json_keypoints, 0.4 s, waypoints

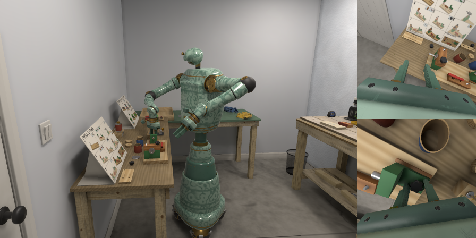R 408 -25 59, 0 0 -100, 27 -96 0, 38. L 437 403 203, 75 -17 -64, -21 -98 1, 40. Base. Camera 1025 1532 619, -46 -86 -24, -88 47 -1
{"right": {"points": [407.8, -24.4, 179.3, 400.4, 2.9, 59.2, 416.0, -52.7, 59.5]}, "left": {"points": [346.9, 423.2, 279.8, 430.6, 373.9, 203.3, 443.3, 432.4, 202.9]}, "base": [0.0, 0.0, 0.000]}

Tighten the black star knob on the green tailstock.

{"right": {"points": [407.5, -24.5, 178.8, 382.3, -11.6, 58.7, 433.7, -37.9, 58.9]}, "left": {"points": [346.9, 423.1, 279.9, 430.7, 373.8, 203.3, 443.3, 432.4, 202.9]}}
